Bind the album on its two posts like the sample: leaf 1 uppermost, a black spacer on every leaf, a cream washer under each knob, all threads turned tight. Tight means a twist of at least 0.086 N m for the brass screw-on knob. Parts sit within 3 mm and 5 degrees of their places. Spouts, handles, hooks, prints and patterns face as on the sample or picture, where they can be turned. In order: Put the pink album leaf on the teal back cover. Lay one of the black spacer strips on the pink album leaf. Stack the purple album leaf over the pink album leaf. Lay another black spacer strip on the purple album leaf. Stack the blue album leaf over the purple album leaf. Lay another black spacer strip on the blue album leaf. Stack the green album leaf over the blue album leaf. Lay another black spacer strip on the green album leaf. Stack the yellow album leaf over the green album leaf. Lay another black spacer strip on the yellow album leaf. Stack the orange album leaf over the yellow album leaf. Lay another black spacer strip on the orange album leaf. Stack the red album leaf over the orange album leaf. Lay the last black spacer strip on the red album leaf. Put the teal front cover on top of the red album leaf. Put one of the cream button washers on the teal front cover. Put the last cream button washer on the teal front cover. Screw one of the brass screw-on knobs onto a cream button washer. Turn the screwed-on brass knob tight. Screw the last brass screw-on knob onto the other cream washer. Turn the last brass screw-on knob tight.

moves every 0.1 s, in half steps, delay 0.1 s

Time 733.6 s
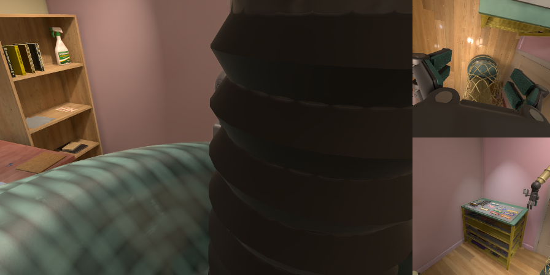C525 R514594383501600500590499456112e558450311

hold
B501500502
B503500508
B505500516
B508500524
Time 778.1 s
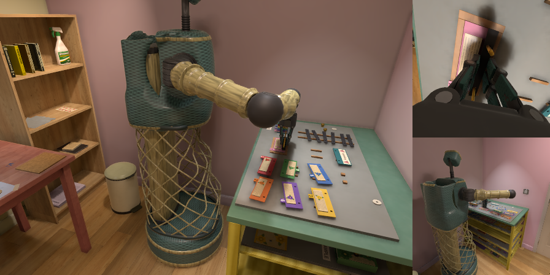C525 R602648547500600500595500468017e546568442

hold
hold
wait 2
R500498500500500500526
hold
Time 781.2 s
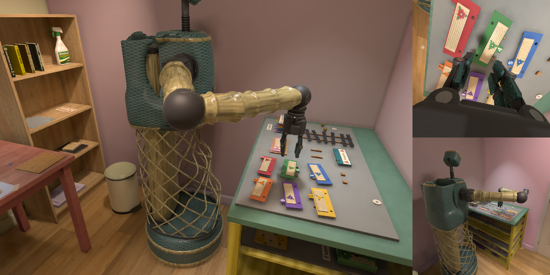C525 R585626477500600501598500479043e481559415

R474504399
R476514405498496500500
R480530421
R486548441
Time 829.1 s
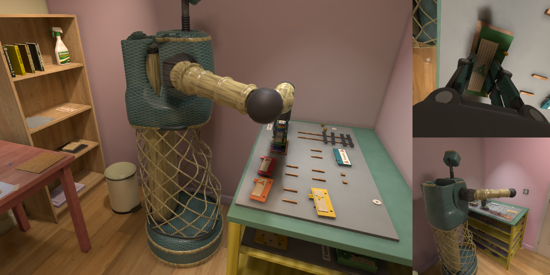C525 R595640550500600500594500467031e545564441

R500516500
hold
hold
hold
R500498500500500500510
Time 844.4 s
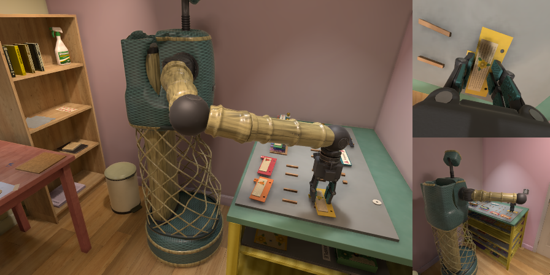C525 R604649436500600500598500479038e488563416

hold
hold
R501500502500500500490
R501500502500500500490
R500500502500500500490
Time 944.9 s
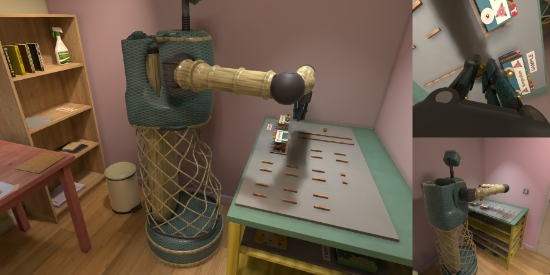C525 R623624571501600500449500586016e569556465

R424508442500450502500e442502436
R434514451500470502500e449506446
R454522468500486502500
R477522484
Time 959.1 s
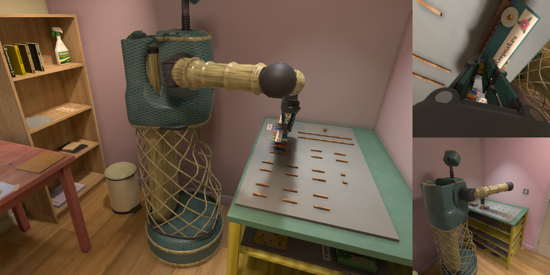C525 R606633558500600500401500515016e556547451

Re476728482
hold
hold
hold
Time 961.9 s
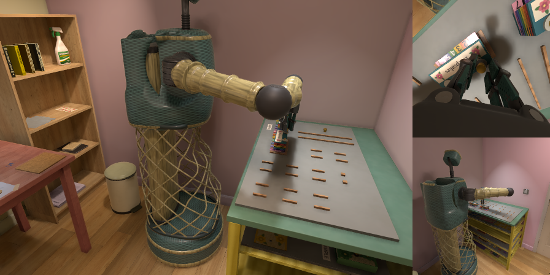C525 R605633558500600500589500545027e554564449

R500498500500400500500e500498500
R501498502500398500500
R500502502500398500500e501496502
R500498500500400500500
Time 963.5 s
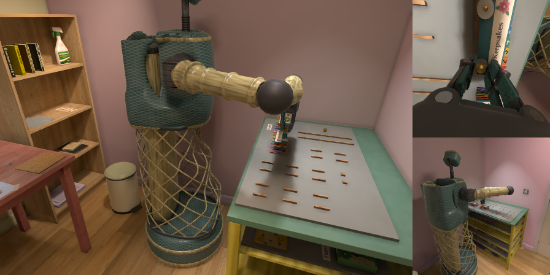C525 R605633558500600500415500553027e555559449

R500500500500568500500
R500498500500590500500
R500498500500600500500
R500498500500600500500
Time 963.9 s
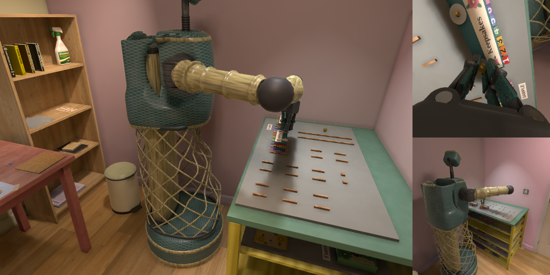C525 R606633558500600500456500590016e555557449

R500498500500600500500
R500498500500602500500
R500500500500602500500
R500500500500600500500
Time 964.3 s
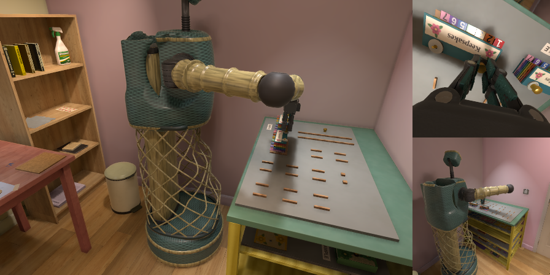C525 R606633558500600500530500595016e555554450

R500500500500600500500
R500500500500602500500
R500500500500602500500
R500500500500602500500
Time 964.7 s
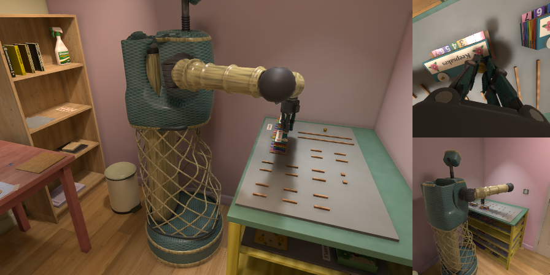C525 R606633558500600500587500549016e556550450

R500500500500600500500
R500500500500600500500
R500500500500602500500
R500500500500602500500e492598484
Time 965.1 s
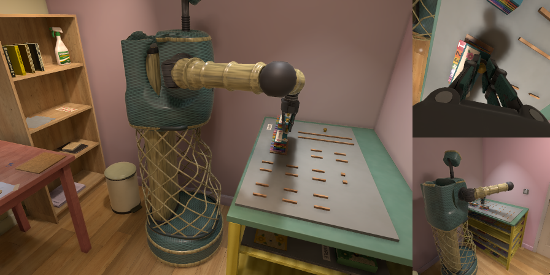C525 R606633558500600500597500476016e556546451

R500500500500600500500e483676477
R500502498500612500500e485648486
R500502498502622500500
R500502502500616500500e496532499
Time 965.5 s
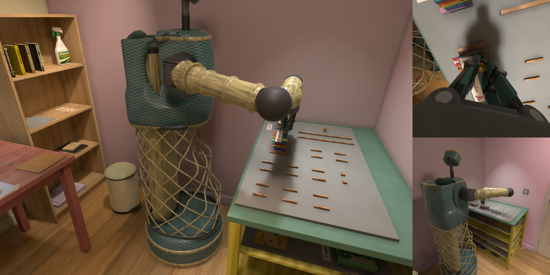C525 R606633558500600500557501418016e554565449

R500500502498604500500
R500500502500600500500e500510500
R502500500500600500500e498516500
R500500500500602500500
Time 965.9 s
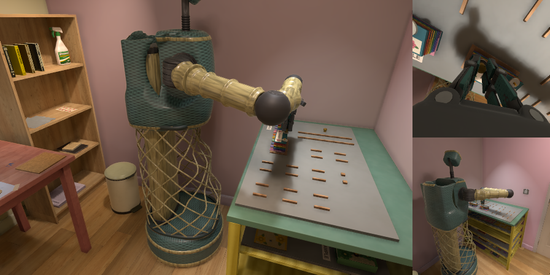C525 R605633558500600500482500402016e554569449

R500500500500602500500e498510500
R500500502500600498500e498514500
R500500500500600498500e498512500
R500500500500602500500e498514500
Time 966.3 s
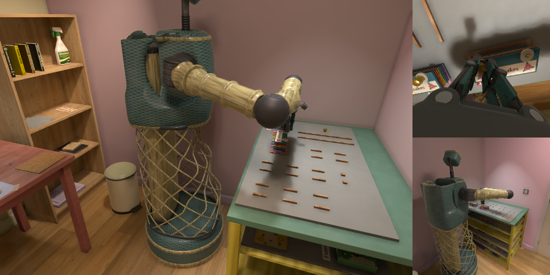C525 R605633558500600500419500441016e554572449

R500500500500600500500
R500500500500594500500e498512500
R500500500500574500500
R500500500500538500500
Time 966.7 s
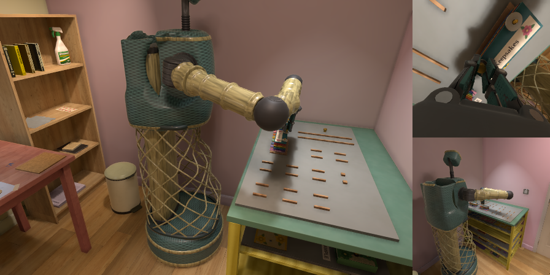C525 R605633558500600500400500508016e553574449

hold
hold
R500500500500480500511e499500498
R500500500500458500500
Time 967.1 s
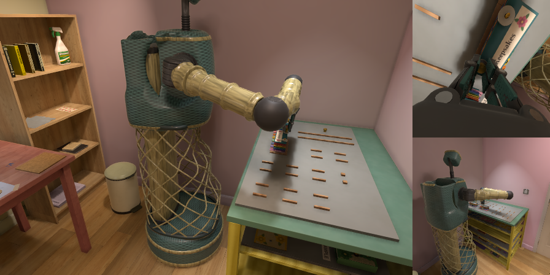C525 R605633558500600500401500516016e553574449

R500500500500432500500e500496500
R500500502500412500500
R500500502500402500500e500490498
R501498502500398500500e500492498
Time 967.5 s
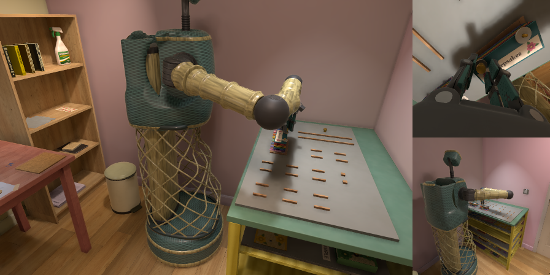C525 R606633558500600500407500462027e553573449

R500500500500398500500e500494500
R500500500500400500500e500492500
R500500502500400500500
R500498502500398500500e502488500
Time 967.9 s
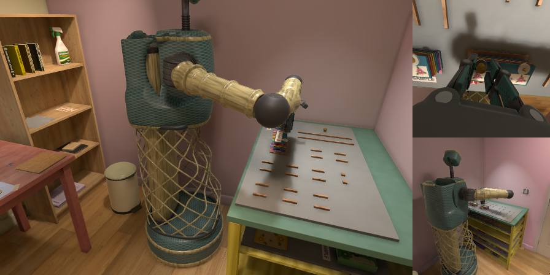C525 R606633558500600500458500409027e553571449

R500498500500398500500e500496500
R500500500500400500500
R500500500500400500500e502486500
R500500502498398500500e502496500
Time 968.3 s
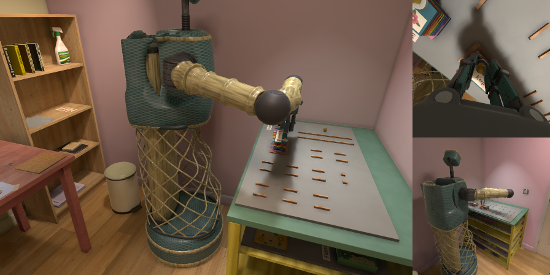C525 R606633558500600500532500405027e554568449

R500500502500398500500
R500498500500400500500e500490500
R500498500500400500500e500494500
R500500502500398500500e502490500
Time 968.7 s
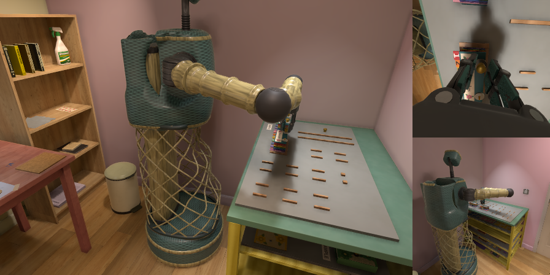C525 R606633558500600500589500453027e554566449

R500500502500398500500e502490500
R500500500500400500500e500494500
R500498500500400500500e500494500
R500500500500398500500
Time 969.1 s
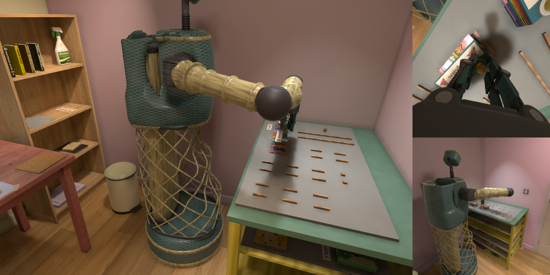C525 R606633558499600500596500527027e554565449

R500500502500398498500e501492502
R500500502500400498500e500496500
R500500500500400500500e500498500
R500498500498398500500
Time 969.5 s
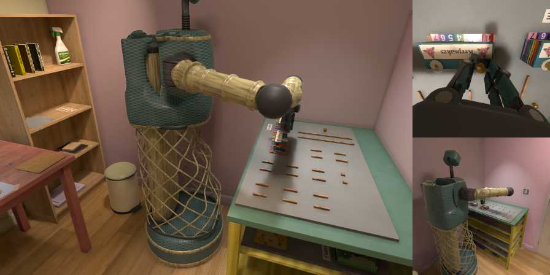C525 R605633558500600500551500586027e554563449

R500500502498398500500e503490503
R500500502500400500500e500500500
R500498500500400500500
R500498498500400500500e500490500
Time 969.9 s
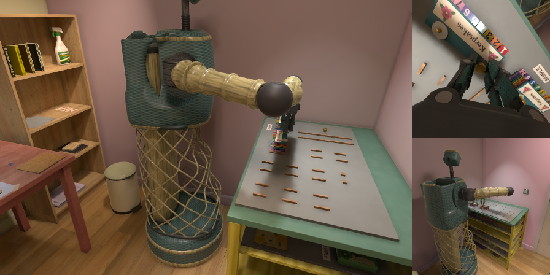C525 R606633558500600500478500598027e555562449

R500500502500402500500e501498502
R500502502500406500500e500498500
R500500500500426500500
R500500500500462500500
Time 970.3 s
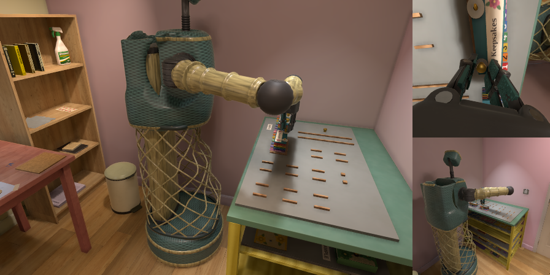C525 R606633558500600500420500560027e555560449

hold
hold
hold
R500498500500518500480e500506498
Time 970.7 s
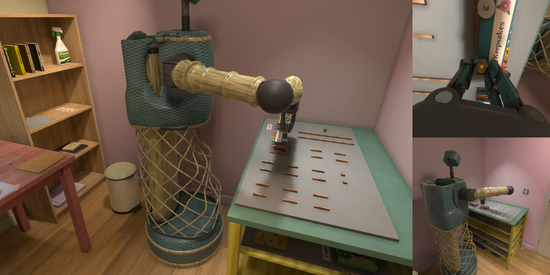C525 R606633558500600500415500552027e555559449

R500498500500540500500
R500500502500568500500
R500500502500590500500
R500500500500600500500
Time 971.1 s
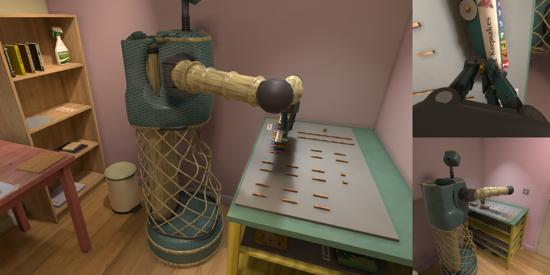C525 R606633558500600500433500574016e555559449

R500500500500600500500
R500500500500600500500
R500500500500602500500
R500500500500602500500
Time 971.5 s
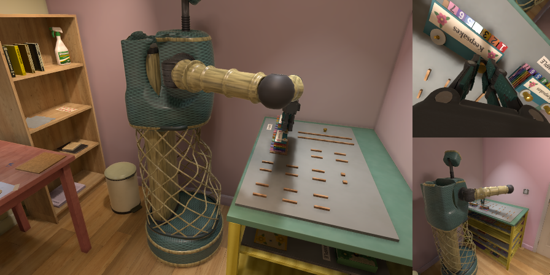C525 R606633558500600500510500599016e555555450

R500500500500602500500
R500500500500602500500
R500500500500600500500
R500500500500600500500
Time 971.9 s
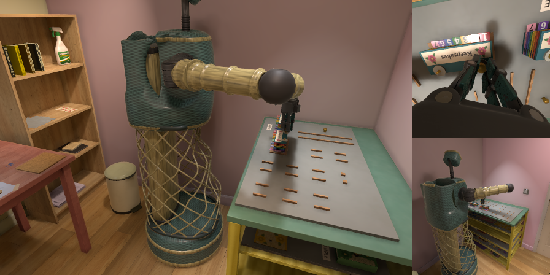C525 R606633558500600500576500565016e556551450

R500500500500602500500
R500500500500602500500
R500500500500600500500
R500500500500600500500
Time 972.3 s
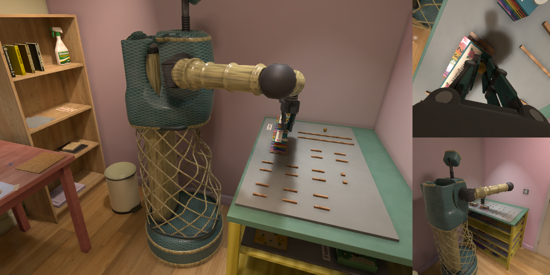C525 R606633558500600500600500495016e556547451

R500500500500602500500
R500500500500602500500
R500500500500600500500
R500500500500600500500
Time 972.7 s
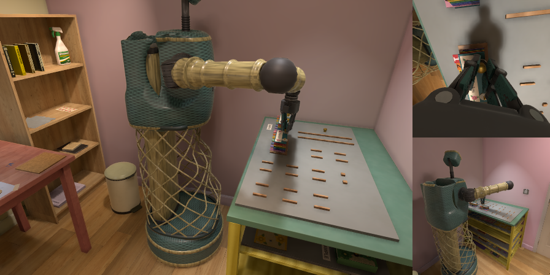C525 R605633558500600500569500428016e556543452

R500502500500602500500e492596482
R500502500500602500500
R500502498500610500500
R500502500500606500500
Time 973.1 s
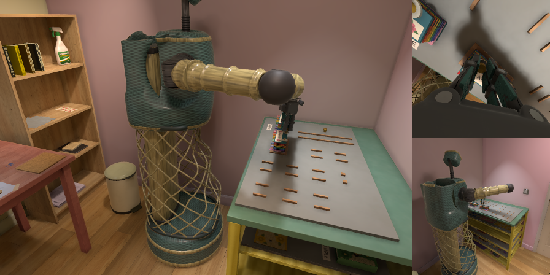C525 R606633558500600500501500400016e556552450

R500502502500602500500
R500502502500602500500
R502502500500602500500
R500502500500600500500
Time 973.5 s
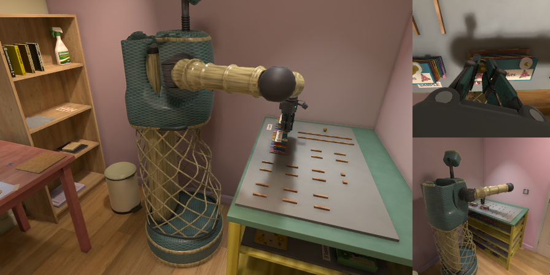C525 R605633558500600500432500427016e556550451

R500502500500600498500
R500502500500598498500
R500502500500594500500e492600484
R500502500500574500500e478722480
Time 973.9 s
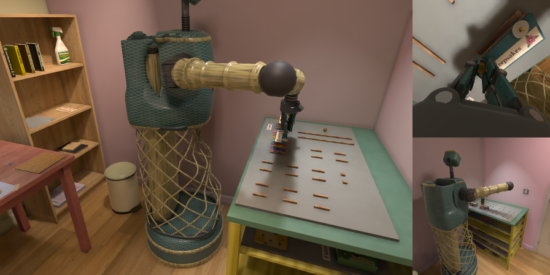C525 R605633558500600500400500491016e556546451

R500502498500548500500e479692486
hold
hold
R500502500500502500500
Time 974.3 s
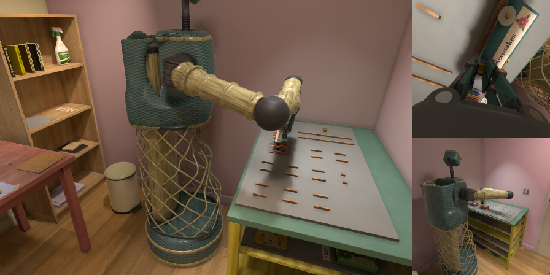C525 R606633558500600500402500518016e554573449

hold
R500502500500492500511
R500502500500474500500
R500502500500448500500e500498500
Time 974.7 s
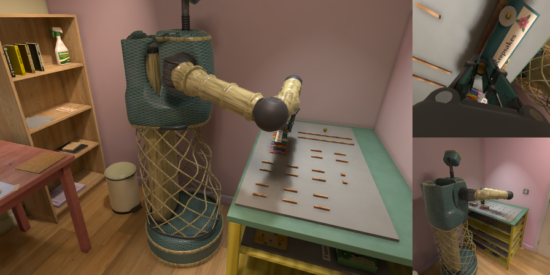C525 R605633558500600500401500513023e553575449

R501498502500422500500
R500498502500406500500e502490500
R500498502500400500500e500490498
R500500500500400500500e500494500
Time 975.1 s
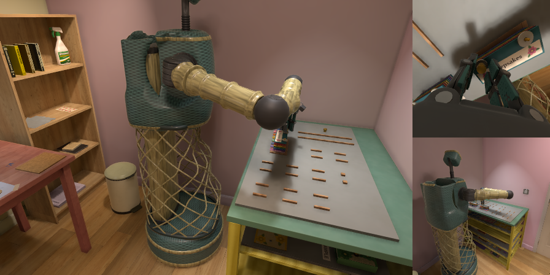C525 R606633558500600500411500455027e553573449

R500498500500400500500e500492500
R500500502500398500500
R500502502500398500500e502490500
R500500500500400500500e500496500
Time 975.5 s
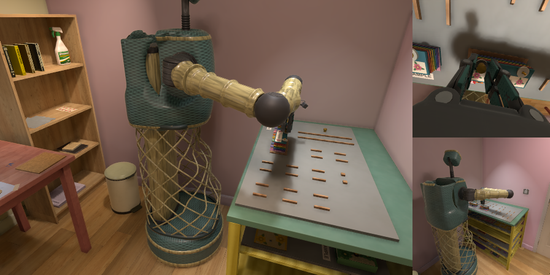C525 R606633558500600500466500406027e554570449

R500498500500400500500
R500498500498398500500e502484499
R500500502498398500500e502496500
R500500502500400500500
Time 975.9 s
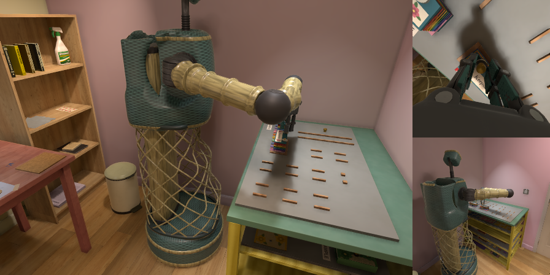C525 R605633558500600500540500408027e554568449

R502498500500400500500e500486498
R500500500500398500500e500498500
R500498502500398500500
R500500502500400500500e500488498
